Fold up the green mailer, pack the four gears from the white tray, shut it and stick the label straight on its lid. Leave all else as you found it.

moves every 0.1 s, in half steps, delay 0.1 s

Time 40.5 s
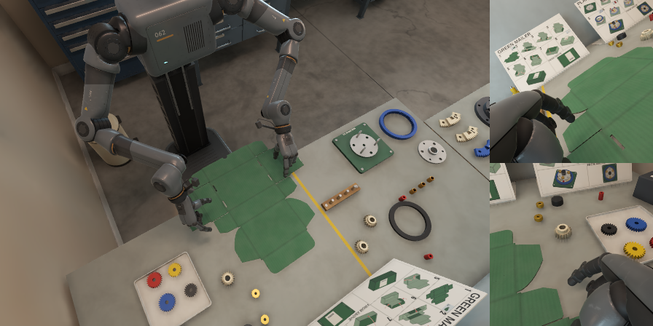C562 R472739323557579523495532405058t517495624i528597625m506544575r487540567e371699389 L544744379498596473460524588059t517505623i528403625m506456575r487459567e551682499

R500486483509504490500 L494496500494532479500
R500486483509504490500 L494496500495530481500
R500484483509506490500 L494498502497530480500
R501486485509506490500 L494496500496530478500
R500486483509504490500 L494496500494532479500
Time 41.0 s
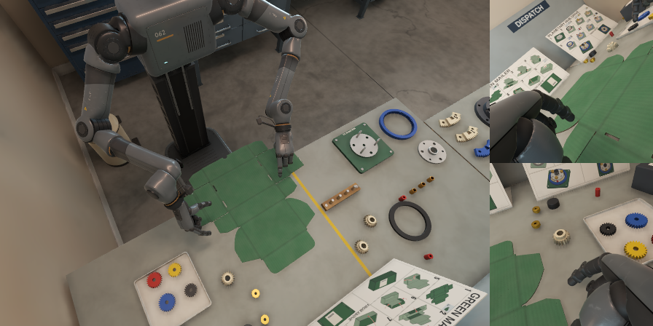C562 R472734319565571527494540409058t517495624i528597625m506544575r487540567e372698387 L543743378509594468492533594061t517507623i528401625m506456575r487459567e552680501

R500486483508504488500 L494496500495532481500
R502486482508506488500 L494496502497530480500
R502488484509506490500 L494496502496530478500t500501500i500499500
R501486485509506490500 L494496500494530479500t500500501i500501500
R501490487509504490500 L496498500495532481500t500501500i500499500
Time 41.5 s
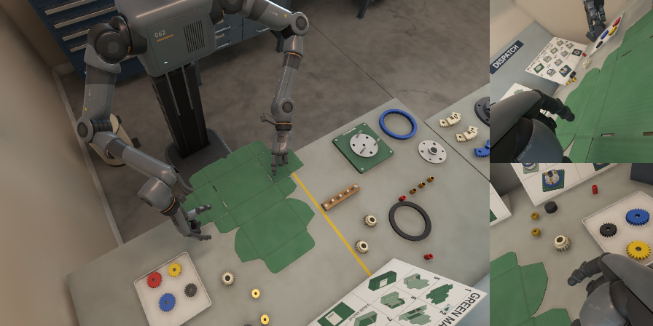C562 R473731314573562529494548413058t517495624i528597625m506544575r487540567e374697386 L541741378518590460526535590062t517507623i528401625m506456575r487459567e553677501

R503494486509502490500 L496496501497532480500t500499500i500500501
R505498485508502488500 L496496501497530480500t500501500i500499500
R506502487508500486500 L494496500495530481500t500501500
R506504489506498487500 L494496500494530479500
R508506488506498489500 L496496501496530478500i500499500
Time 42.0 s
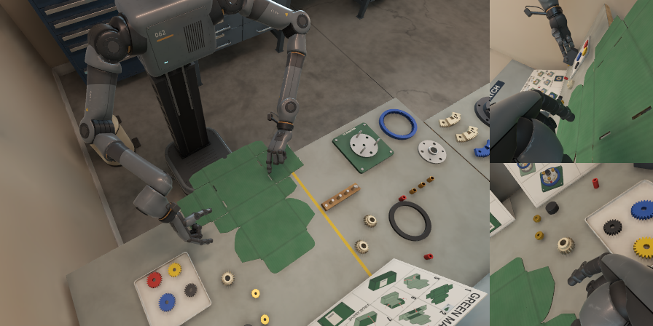C562 R474729311580551533499556417058t517495624i528597625m506544575r487540567e376697385 L540740378522584450556531577063t517508623i528401625m506456575r487459567e554675501

R509508490506498489500 L494498502497530480500i500499500
R509510490508498486500 L494498500495530481500
R508510488508498486500 L482502503495530481500
R508508488506498487500 L467504504495526481500
R507508491506498489500 L447510507495516481500t500501500i500499500
